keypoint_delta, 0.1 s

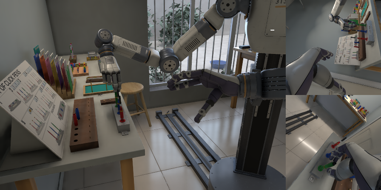R -132 328 864, -1 100 1, 34 1 -94, 23, tips 15 28 125, 24 66 125, 6 66 125, -10 41 66, -22 39 60. L 105 245 520, -83 52 -19, 47 49 -74, 96, tips 15 12 123, 21 -106 124, 4 -106 125, -13 -107 122, -28 -104 102. Base. Camera 453, -1 39 92, 100 4 0

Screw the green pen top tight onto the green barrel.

R499501501492500488513500511t500500500i500500500m500500501r500500500l501500500 L500500499 B500500500
